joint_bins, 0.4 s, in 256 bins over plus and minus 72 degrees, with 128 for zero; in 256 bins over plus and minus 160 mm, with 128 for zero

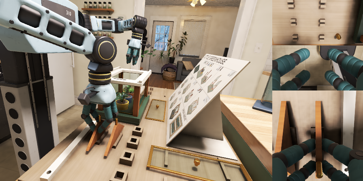R joints 91 61 -112 114 -99 70 56, 417 -243 57, 0 0 -100, -100 1 0, 1, tips 19 -7 131, 19 10 131, -19 9 131, -19 -8 130. L joints 102 69 -99 121 -79 94 -38, 375 258 195, -14 -1 -99, 0 -100 1, 24, tips 19 21 130, 19 -19 130, -19 -19 130, -19 19 130. Torso joints 723. Base. Camera 592 -596 295, -19 93 -30, 97 22 7

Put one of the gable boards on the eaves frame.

132 130 130 131 132 133 123 0 128 128 128 128 128 128 128 128 128 128 128 129 127 130 128 128 128 129 126 54 128 130 129 128 122 130 128 123 130 128 134 130 128 128 128 128
